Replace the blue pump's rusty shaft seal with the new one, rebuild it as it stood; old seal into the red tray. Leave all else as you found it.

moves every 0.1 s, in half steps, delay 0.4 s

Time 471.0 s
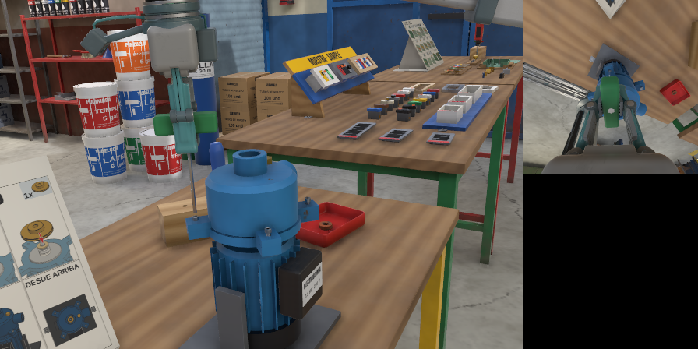C518 R471533398501600503481497598020e494482390

R500500500500350500500
R500500500500350500500
R502500499500350500500
R502500499500350500500
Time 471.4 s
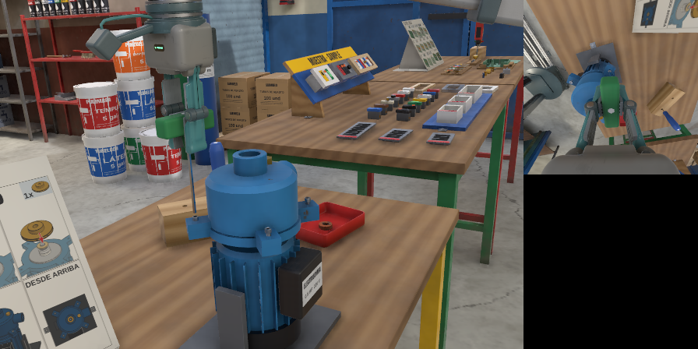C518 R471533398498600503414497551020e495482390

R503500501500350500500
R501500502500350500500
R501500502500350500500
R500498500500350500500
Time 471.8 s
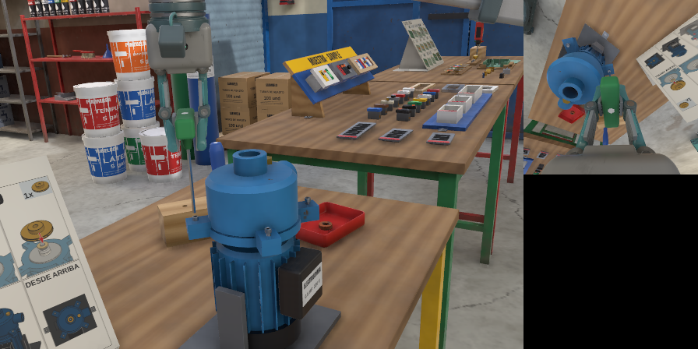C518 R471533398497600500406497466020e496482392

R500498500500348500500
R500498500500348500500
R501500502500350500500
R501500502500350500500
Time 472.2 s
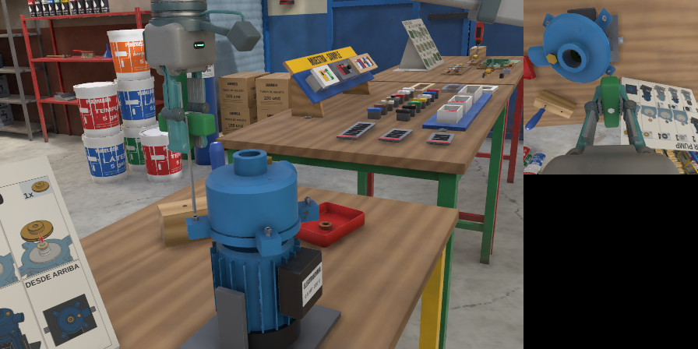C518 R471533398498600498466497406020e496482393

R500500500500350500500
R498500501500350500500
R498500501500350500500
R498500501500348500500
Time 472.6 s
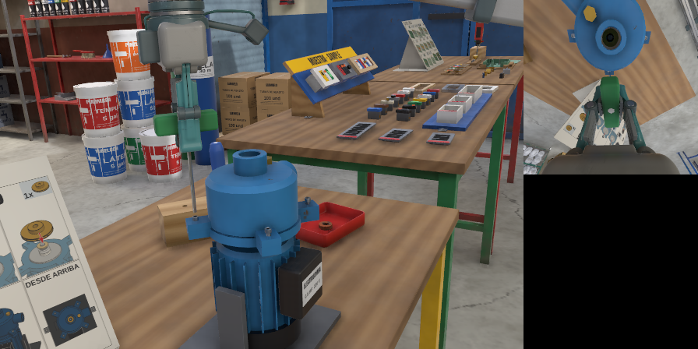C518 R471533398500600497551497414020e494482394

R500500500500348500500
R500502500500350500500
R500502500500354500500
R500504500500370500500
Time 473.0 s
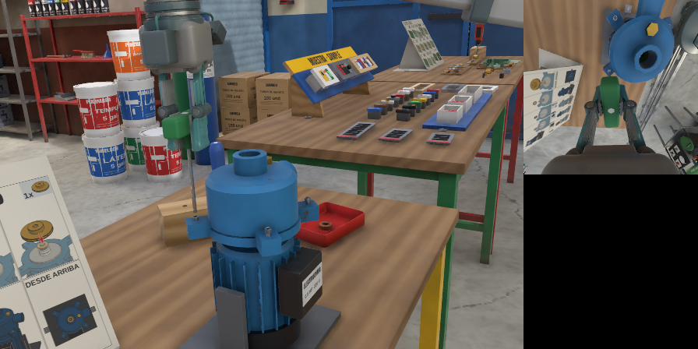C518 R471533399503600498599497485020e493482393

R500504500500392500500
R500510500500430500500
R500514500
R500512500
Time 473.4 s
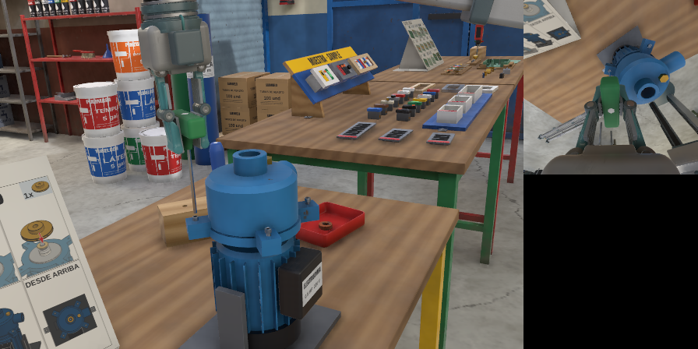C518 R471534399503600501575497566020e493482392

hold
hold
R497510499500500500500
hold
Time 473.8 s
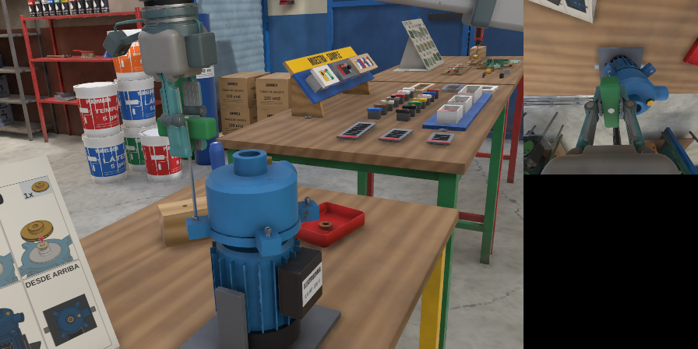C518 R471535399503600502544497590020e493483391

hold
R498502501
R498496501
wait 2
R500502500
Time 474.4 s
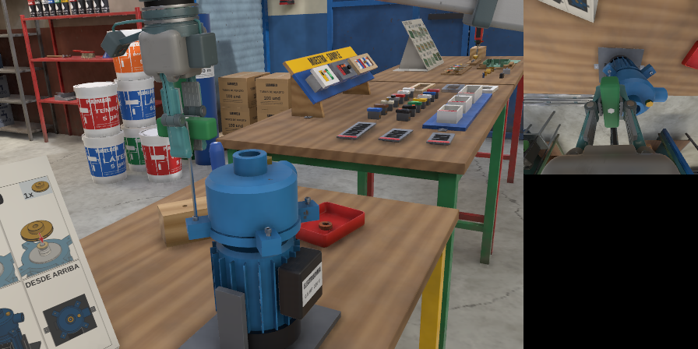C518 R471535398503600502543497590020e493483391

R500510500
R500512500
R500508500
hold
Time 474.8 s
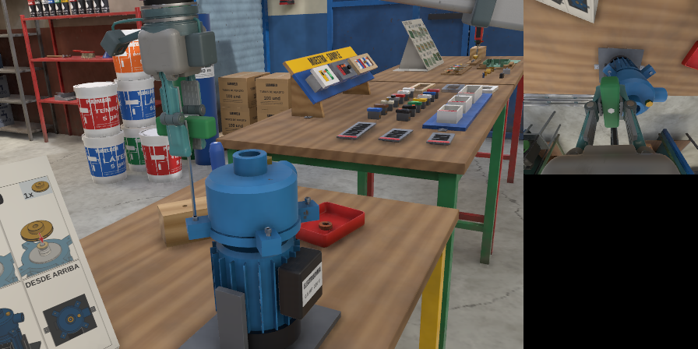C518 R471535399503600502543497590020e493483391

hold
R500506500500534500500
R500508500500570500500
R500510500500608500500
R500510500500632500500
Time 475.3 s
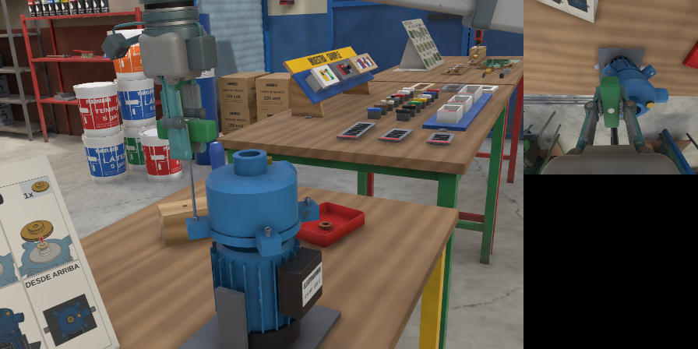C518 R471536399503600502543497590020e493484391

R502510499500646500500
R502510499500650500500
R502510499500652500500
R502510499497652499500
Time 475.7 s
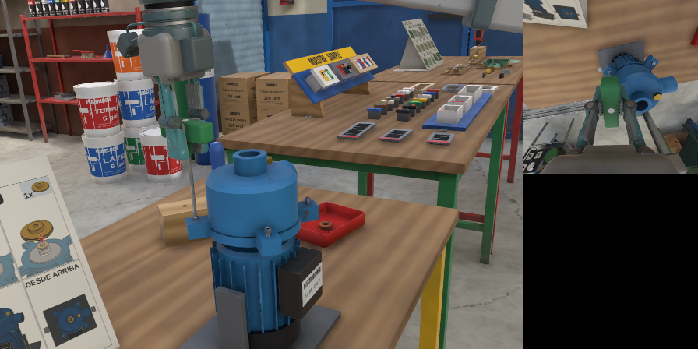C518 R471536399503600501576497565020e493484392

R500508500497652499500
R500508500497652499500
R501508497499652498500
R501508497499652498500
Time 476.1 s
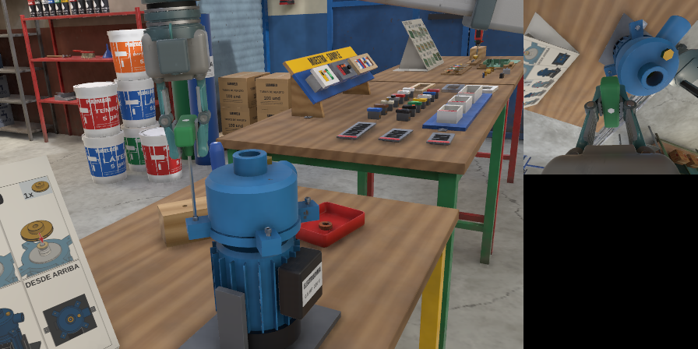C518 R471536398502600499599498483020e494484393

R501508497499652498500
R499508498497652499500
R499508498497652499500
R499508498497652499500
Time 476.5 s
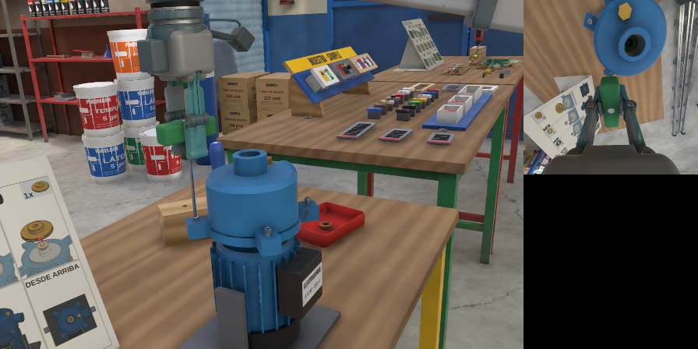C518 R471536398500600497550498413020e495484393

R499508498499652498500
R499508498500652500500
R499510498498652501500
R499510498498652501500
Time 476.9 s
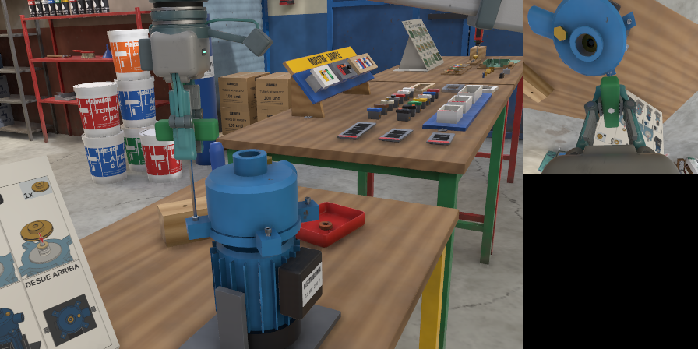C518 R471536398497600498464497407020e496484393

R497510499498652501500
R497510499497652499500
R497510499498652501500
R497510499498652501500
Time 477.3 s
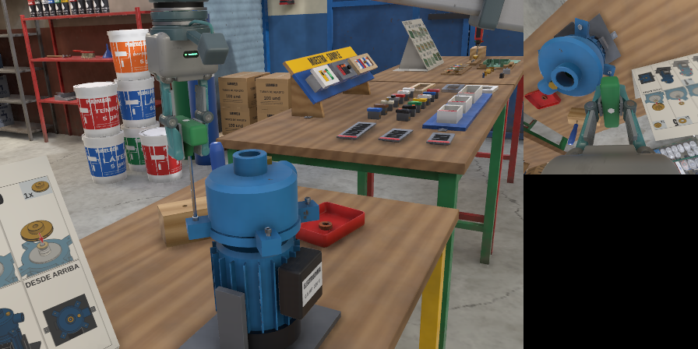C518 R471536398496600501405497468020e496484391

R498510501500652500500
R498510501500650500500
R498510501500638500500
R500510500500618500500
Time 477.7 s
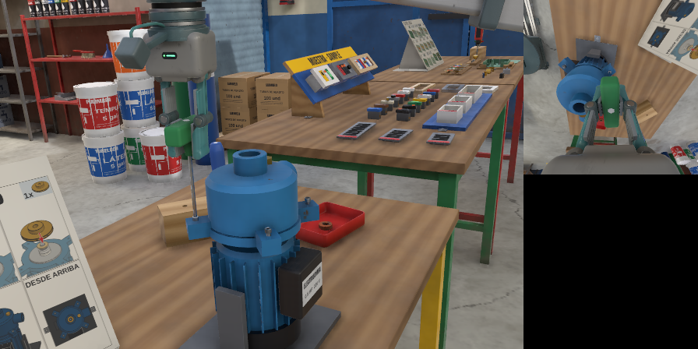C518 R471536398498600503415497553020e495484390

R500510500500578500500
R500510500500542500500
hold
hold
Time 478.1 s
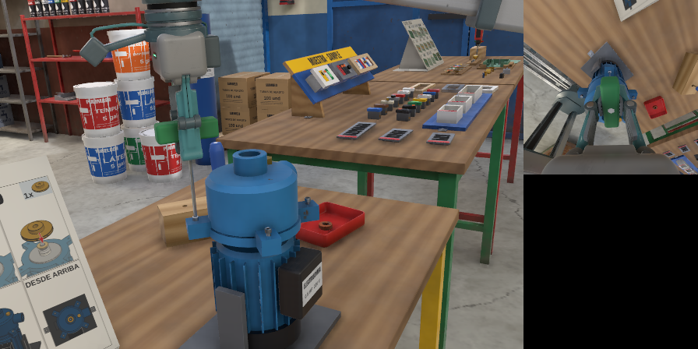C518 R471536398501600503483497598020e494484390

hold
hold
R500502500
R500496500
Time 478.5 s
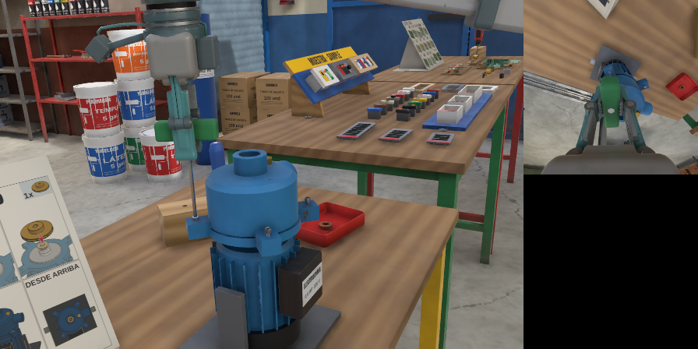C518 R471536398501600503508497600020e494484391

R500488500
R499482498500494500500
R504478491500470500500
R509478483500438500500
R513488474500402500500
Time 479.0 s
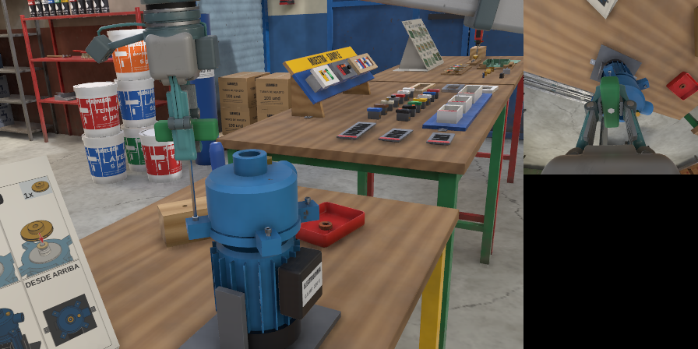C518 R471536398502600503509497600020e494483391

R516490468500376500500
R518488464500360500500
R520488463500354500500
R520488463500352500500
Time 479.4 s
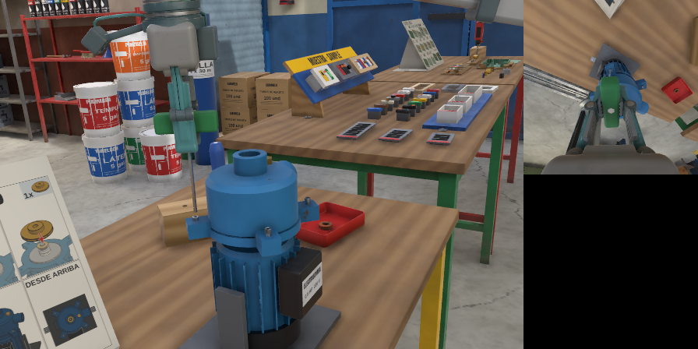C518 R471533397501600503487497599020e495481388

R520488463499350498500
R521488464499350498500
R524490470500350500500
R529492478500352500500
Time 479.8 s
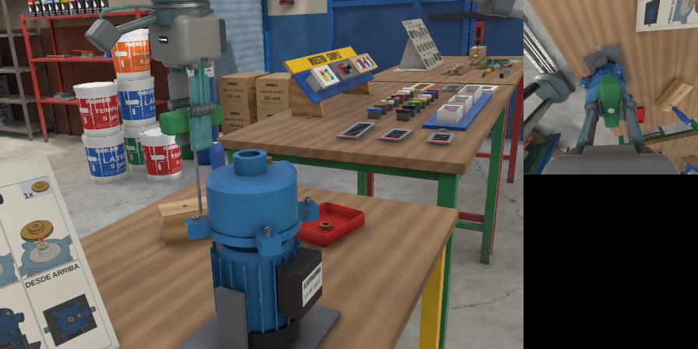C518 R474531391498600503419497559020e500479383

R534494487500352500500
R538498494499352498500
R539500500499350498500
R540500502500350500500
